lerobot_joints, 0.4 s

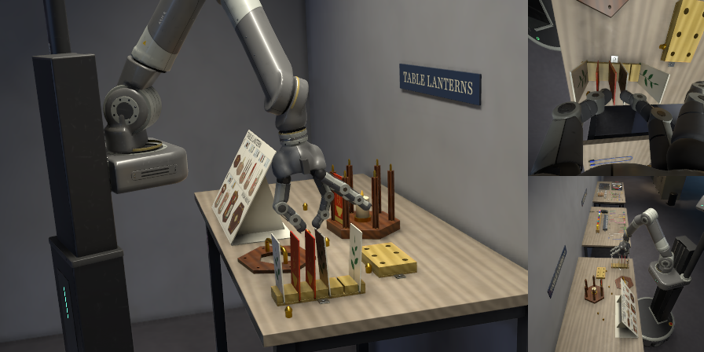R joints 37 27 -31 122 25 40 -88, 286 -416 177, 12 -4 -99, 95 -30 13, 13, tips 0 -19 176, 30 122 159, 0 17 178, -30 125 157. Torso joints 851. Base. Camera -483 -1592 614, 48 85 -23, 86 -50 -6
{"j1.pos": 37.3, "j2.pos": 27.5, "j3.pos": -31.4, "j4.pos": 121.6, "j5.pos": 25.1, "j6.pos": 40.2, "j7.pos": -87.5, "grip.pos": 8, "thumb_x.pos": 0.0, "thumb_y.pos": -19.1, "thumb_z.pos": 175.7, "index_x.pos": 30.3, "index_y.pos": 122.4, "index_z.pos": 159.1, "middle_x.pos": 0.0, "middle_y.pos": 17.0, "middle_z.pos": 178.1, "ring_x.pos": -30.3, "ring_y.pos": 124.6, "ring_z.pos": 156.9, "t1.pos": 850.9, "forward.pos": 0.0, "left.pos": 0.0, "turn_left.pos": 0.0}

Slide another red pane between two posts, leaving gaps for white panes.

{"j1.pos": 39.3, "j2.pos": 30.1, "j3.pos": -28.9, "j4.pos": 121.7, "j5.pos": 28.9, "j6.pos": 37.2, "j7.pos": -89.0, "grip.pos": 9, "thumb_x.pos": 0.0, "thumb_y.pos": -19.2, "thumb_z.pos": 175.7, "index_x.pos": 30.3, "index_y.pos": 125.6, "index_z.pos": 156.1, "middle_x.pos": 0.0, "middle_y.pos": 17.4, "middle_z.pos": 178.0, "ring_x.pos": -30.3, "ring_y.pos": 124.2, "ring_z.pos": 157.3, "t1.pos": 850.9, "forward.pos": 0.0, "left.pos": 0.0, "turn_left.pos": 0.0}
